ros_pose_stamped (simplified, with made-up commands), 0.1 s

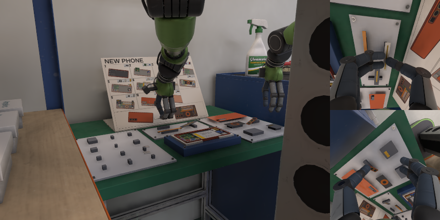R 297 -291 86, 0 0 -100, -86 50 0, 66, tips 0 -42 145, 12 41 147, -12 41 147. L 475 48 42, 7 -1 -100, 100 0 7, 1, tips 0 10 129, 12 -8 131, -12 -8 131. Base. Camera -282 428 271, 87 -44 -23, -46 -89 -2
right_pose: {position: {x: 0.2968, y: -0.2914, z: 0.0856}, orientation: {x: -0.499, y: 0.867, z: 0.001, w: 0.001}}
right_gripper: {position: 0.0660}
right_thumb: {thumb_x: 0.0000, thumb_y: -0.0420, thumb_z: 0.1453}
right_index: {index_x: 0.0115, index_y: 0.0415, index_z: 0.1470}
right_middle: {middle_x: -0.0115, middle_y: 0.0407, middle_z: 0.1470}
left_pose: {position: {x: 0.4749, y: 0.0482, z: 0.0421}, orientation: {x: 0.708, y: 0.706, z: 0.021, w: 0.025}}
left_gripper: {position: 0.0006}
left_thumb: {thumb_x: 0.0000, thumb_y: 0.0097, thumb_z: 0.1294}
left_index: {index_x: 0.0115, index_y: -0.0079, index_z: 0.1307}
left_middle: {middle_x: -0.0115, middle_y: -0.0082, middle_z: 0.1308}
base: {forward: 0.0000, left: 0.0000, turn_left: 0.000}

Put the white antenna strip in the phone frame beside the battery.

right_pose: {position: {x: 0.2968, y: -0.2916, z: 0.0856}, orientation: {x: -0.499, y: 0.867, z: 0.001, w: 0.001}}
right_thumb: {thumb_x: 0.0000, thumb_y: -0.0423, thumb_z: 0.1453}
right_index: {index_x: 0.0115, index_y: 0.0416, index_z: 0.1470}
right_middle: {middle_x: -0.0115, middle_y: 0.0410, middle_z: 0.1470}
left_pose: {position: {x: 0.4558, y: 0.0402, z: 0.0494}, orientation: {x: 0.708, y: 0.706, z: 0.021, w: 0.025}}
left_gripper: {position: 0.0000}
left_thumb: {thumb_x: 0.0000, thumb_y: 0.0062, thumb_z: 0.1275}
left_index: {index_x: 0.0115, index_y: -0.0056, index_z: 0.1297}
left_middle: {middle_x: -0.0115, middle_y: -0.0059, middle_z: 0.1294}
